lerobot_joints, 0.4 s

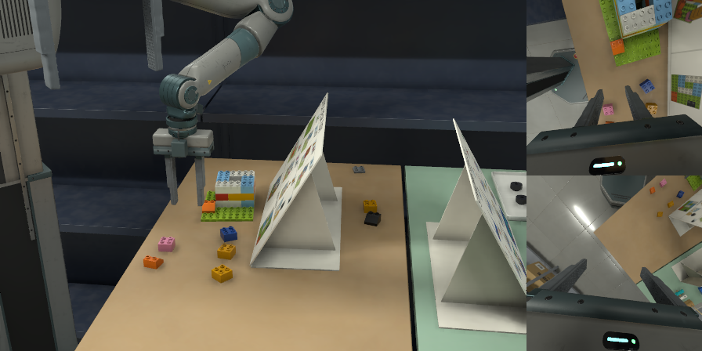R joints 110 5 -97 56 -70 97 -129, 714 -5 1375, 0 0 -100, 0 100 0, 128. L joints 23 72 -81 140 32 -72 33, 235 340 905, 0 0 -100, 68 73 0, 52. Torso joints 924. Base. Camera 1545 -321 1604, -76 51 -40, 56 83 -2
{"right_j1.pos": 110.4, "right_j2.pos": 5.1, "right_j3.pos": -97.3, "right_j4.pos": 55.9, "right_j5.pos": -70.3, "right_j6.pos": 97.0, "right_j7.pos": -129.3, "right_grip.pos": 100, "left_j1.pos": 22.9, "left_j2.pos": 72.3, "left_j3.pos": -81.5, "left_j4.pos": 140.4, "left_j5.pos": 32.3, "left_j6.pos": -72.3, "left_j7.pos": 33.0, "left_grip.pos": 40, "t1.pos": 923.9, "forward.pos": 0.0, "left.pos": 0.0, "turn_left.pos": 0.0}

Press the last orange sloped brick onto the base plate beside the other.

{"right_j1.pos": 110.4, "right_j2.pos": 5.2, "right_j3.pos": -97.2, "right_j4.pos": 56.0, "right_j5.pos": -70.3, "right_j6.pos": 96.9, "right_j7.pos": -129.2, "right_grip.pos": 100, "left_j1.pos": 29.0, "left_j2.pos": 53.6, "left_j3.pos": -81.1, "left_j4.pos": 132.5, "left_j5.pos": 36.2, "left_j6.pos": -83.6, "left_j7.pos": 27.4, "left_grip.pos": 40, "t1.pos": 924.0, "forward.pos": 0.0, "left.pos": 0.0, "turn_left.pos": 0.0}
